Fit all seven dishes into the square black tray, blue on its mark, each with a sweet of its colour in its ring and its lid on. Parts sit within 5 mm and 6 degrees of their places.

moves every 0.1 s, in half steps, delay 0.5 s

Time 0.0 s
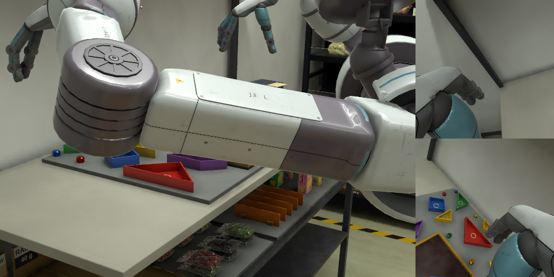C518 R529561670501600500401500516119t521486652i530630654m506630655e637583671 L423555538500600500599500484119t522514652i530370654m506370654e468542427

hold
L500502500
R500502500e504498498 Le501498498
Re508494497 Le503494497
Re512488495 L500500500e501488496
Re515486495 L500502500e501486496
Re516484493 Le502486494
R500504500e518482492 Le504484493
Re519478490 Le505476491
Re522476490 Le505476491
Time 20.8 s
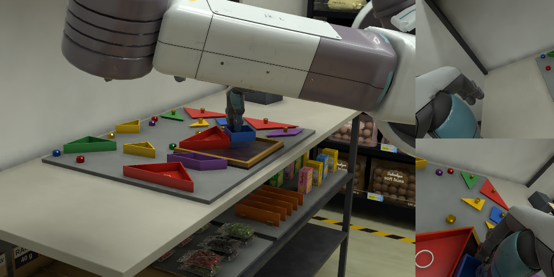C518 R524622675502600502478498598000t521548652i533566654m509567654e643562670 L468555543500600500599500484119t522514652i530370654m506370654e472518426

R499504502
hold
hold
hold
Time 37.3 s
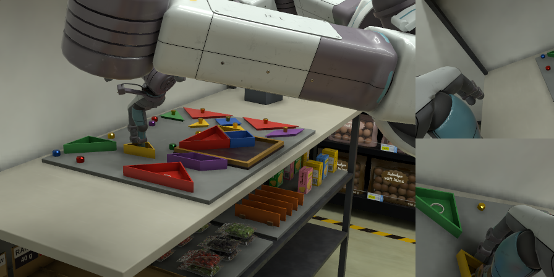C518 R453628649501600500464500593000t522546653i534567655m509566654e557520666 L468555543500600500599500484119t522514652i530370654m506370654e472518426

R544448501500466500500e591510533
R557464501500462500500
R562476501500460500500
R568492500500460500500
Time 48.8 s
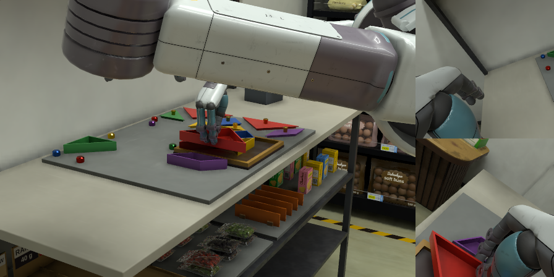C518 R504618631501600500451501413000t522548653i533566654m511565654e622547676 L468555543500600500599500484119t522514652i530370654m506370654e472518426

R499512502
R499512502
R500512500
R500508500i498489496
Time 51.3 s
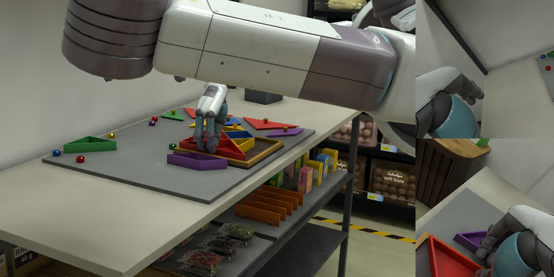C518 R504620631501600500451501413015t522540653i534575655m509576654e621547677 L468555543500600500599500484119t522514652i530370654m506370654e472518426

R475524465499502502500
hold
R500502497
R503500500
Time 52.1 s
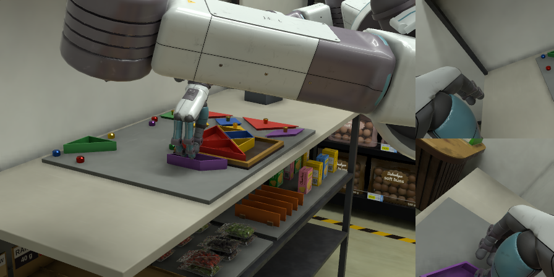C518 R491621615501600501448501414015t522540653i534575655m509576654e602534678 L468555543500600500599500484119t522514652i530370654m506370654e472518426

R500522500
R500524500
R501524498
R498518499e496508502
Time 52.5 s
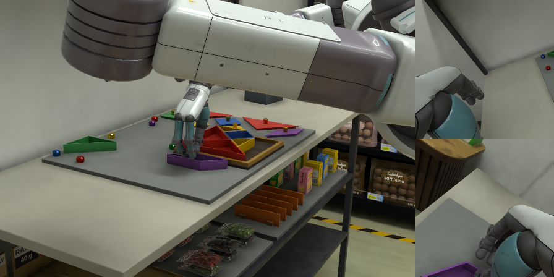C518 R491622615500600500448501414015t522540653i534575655m509576654e602534678 L468555543500600500599500484119t522514652i530370654m506370654e472518426

R500512500
hold
hold
hold
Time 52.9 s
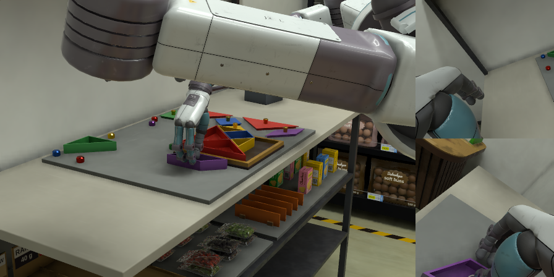C518 R491626615500600500449501414015t522540653i534575655m509576654e600534678 L468555543500600500599500484119t522514652i530370654m506370654e472518426

hold
Rt500502500i500497500m500497500
Rt500503500i500495500m500496500
Ri500495500m500496500
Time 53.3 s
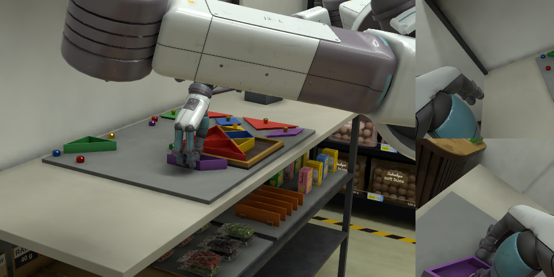C518 R491628615500600500449500414015t522540653i534575655m509576654e600535678 L468555543500600500599500484119t522514652i530370654m506370654e472518426

Rt500503500i500495500m500496500
Rt500503500i500495500m500496500
Ri500494500m500496501
Rt500503500m500495500
Rt499501501i500499500
Rt500505498i499496498m500498498
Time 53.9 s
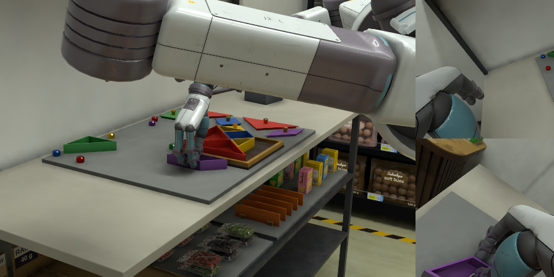C518 R491628615500600500449500414007t522543653i534570655m509571654e600535678 L468555543500600500599500484119t522514652i530370654m506370654e472519426

Rt501512496i498493497m499496497
Rt502517493i497491496m499494496
Rt502516495
R500486500t502516495m500493497
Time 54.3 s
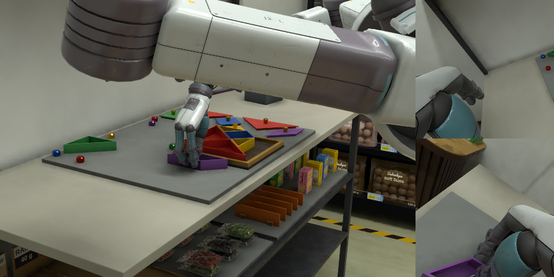C518 R491628615500600500449500414001t522545653i534566655m509566655e600535678 L468555543500600500599500484119t522514652i530370654m506370654e472518426

R500464500
R504444501500492500500m499493497
R512440505500480500500
R519446508500468500500
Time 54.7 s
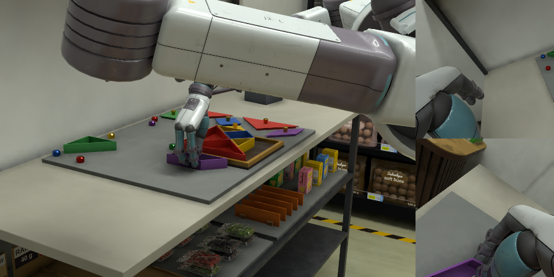C518 R491628615500600500449500414000t521547652i533565654m509566654e600535678 L468555543500600500599500484119t522514652i530370654m506370654e472519426

R525456514500462500500
R534466516500458500500
R541476519498458499500
R544484522498458499500
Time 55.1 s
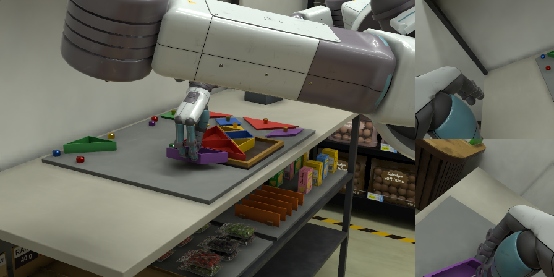C518 R492620615500600500451500413000t521547653i533565654m509566654e603535678 L468555543500600500599500484119t522514652i530370654m506370654e472519426

R546492523500458497500
R547498522501456498500
R546500521500456497500
R547500522500458497500
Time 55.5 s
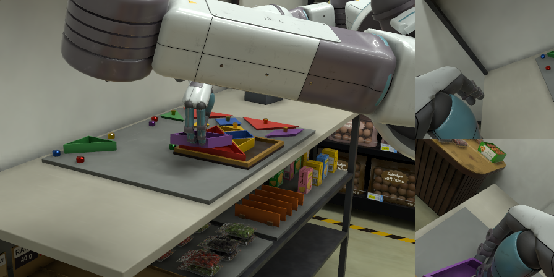C518 R498612618499600500476500403000t521547653i533565654m509566654e605535678 L468555543500600500599500484119t522514652i530370654m506370654e472519426

R546500523500458497500
R549502523501458498500
R547502522501458498500
R547504522500458497500
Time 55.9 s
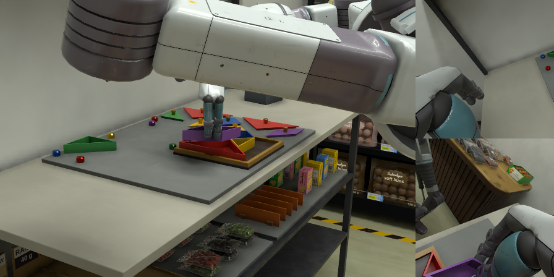C518 R507610622499600499505499400000t521547653i533565654m509566654e607537678 L468555543500600500599500484119t522514652i530370654m506370654e472519426

R546504523500456497500
R547508522500456497500
R547510522501458498500
R546514521501458498500
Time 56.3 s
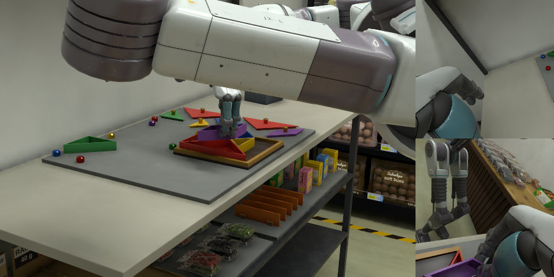C518 R517610626500600499533499406000t521547653i533565654m509566654e609538678 L468555543500600500599500484119t522514652i530370654m506370654e472519426

R546516521501458498500
R544518519500458497500
R541520519501458498500
R531516516503468497500e503496500
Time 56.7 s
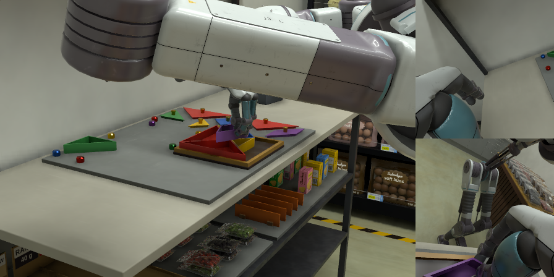C518 R526611630501600498559498419000t521547653i533565654m509566654e611540678 L468555543500600500599500484119t522514652i530370654m506370654e472519426

R518510507503482497500
hold
hold
R499500502
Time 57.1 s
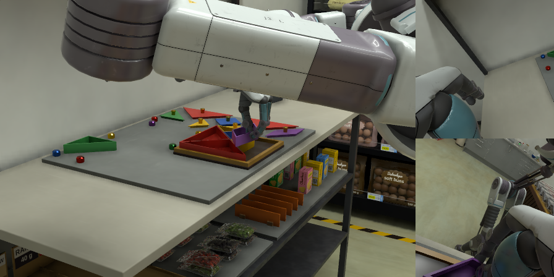C518 R535614634502600497579497439000t521547653i533565654m509566654e614542677 L468555543500600500599500484119t522514652i530370654m506370654e472519426

hold
hold
R503508500502504501500
R504516498505506504500
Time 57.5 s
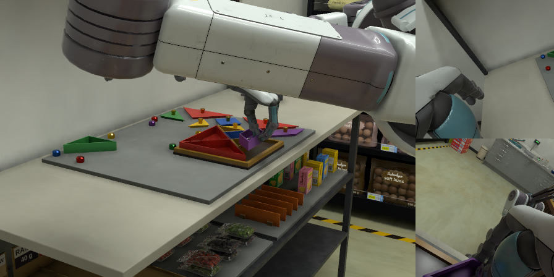C518 R538616635503600499586497449000t521547653i533565654m509566654e614541678 L468555543500600500599500484119t522514652i530370654m506370654e472518426

R504522498
R500520500500502503500
R499520502
R496520502
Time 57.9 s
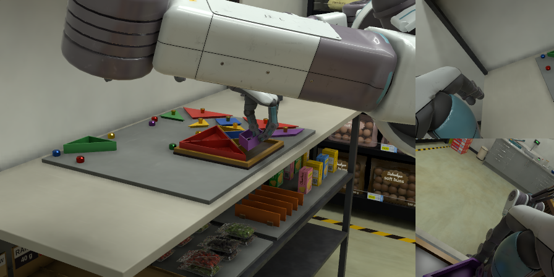C518 R538616636503600499586497449000t521547653i533565654m509566654e614541677 L468555543500600500599500484119t522514652i530370654m506370654e472518426

R497518500
R497514500
R500512500
R500512500
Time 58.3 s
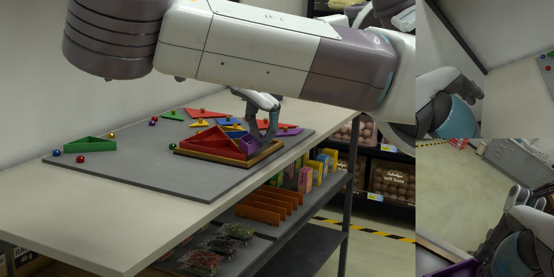C518 R539620636501600500584499446000t521547653i533565654m509566654e615542677 L468555543500600500599500484119t522514652i530370654m506370654e472518426

R500510500
hold
R500502500
hold
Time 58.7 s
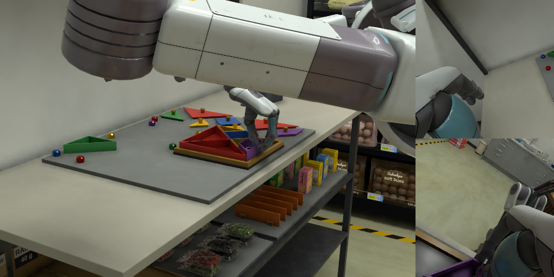C518 R538623636501600500584499446000t521547653i533565654m509566654e614542678 L468555543500600500599500484119t522514652i530370654m506370654e472518426

Rt502516494i499492497m500494497
hold
hold
Rt501508498i499496499m499497499
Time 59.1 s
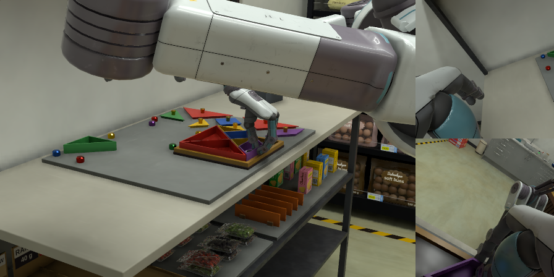C518 R538625636501600500584499446000t521547653i533565654m509566654e613541678 L468555543500600500599500484119t522514652i530370654m506370654e472518426

Rt499500500i499500500m499500500
Rt500499500i499501500
Rm500501500
Rt500500499i500501500
Rt500499500i500502500m500502500
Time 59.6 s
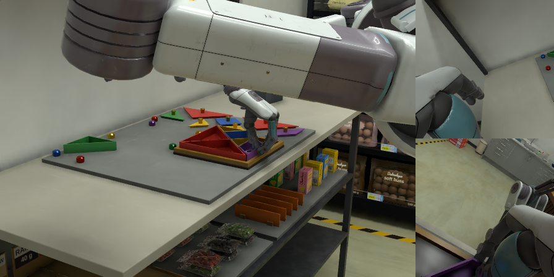C518 R538625636501600500584499446000t521547653i534565655m509566654e613541678 L468555543500600500599500484119t522514652i530370654m506370654e472518426

Rt500496500i500507500m500505500
Rt500494500i501513501m500507500
Rt500496500i501509500
Rt501499500i500503500
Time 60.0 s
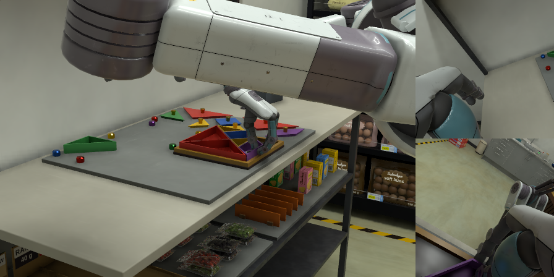C518 R538625636501600500584499446001t521545653i533566655m509568654e613541678 L468555543500600500599500484119t522514652i530370654m506370654e472518426

R497488500500502500500i500498499
R493466502500506500500i500498500
R472448505500514500500
R444444510500526500500e470474501
